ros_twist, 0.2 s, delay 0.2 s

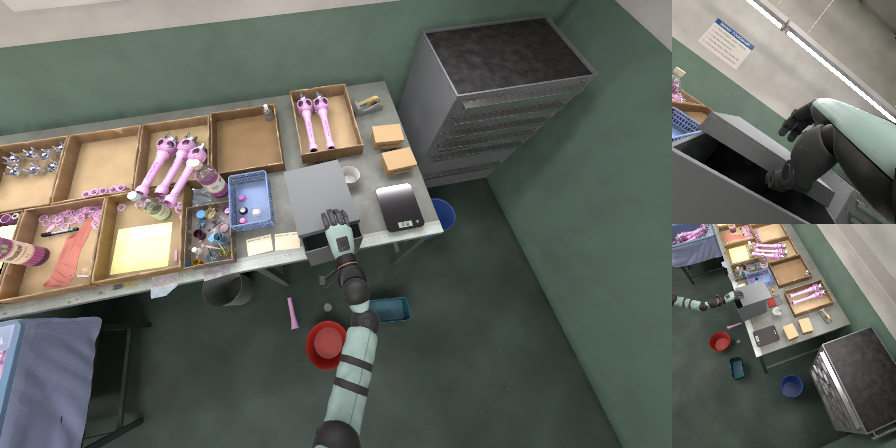R 526 24 998, 71 20 -67, 64 19 74, 54, tips 15 12 124, 24 81 125, 5 82 125, -14 82 122, -36 83 109. Base. Camera 256 0 1698, 36 0 -93, 0 -100 0

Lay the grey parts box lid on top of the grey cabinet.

twist: {linear: {x: 0.051, y: 0.014, z: -0.035}, angular: {x: 0.05, y: -0.16, z: 0.00}}
gripper: {position: 0.055}
thumb: {thumb_x: 0.000, thumb_y: 0.008, thumb_z: 0.000}
index: {index_x: 0.000, index_y: -0.011, index_z: 0.000}
middle: {middle_x: 0.000, middle_y: -0.003, middle_z: 0.005}
ring: {ring_x: -0.001, ring_y: -0.008, ring_z: 0.000}
little: {little_x: -0.002, little_y: -0.006, little_z: 0.000}
cmd_vel: {linear: {x: 0.000, y: 0.000}, angular: {z: 0.00}}
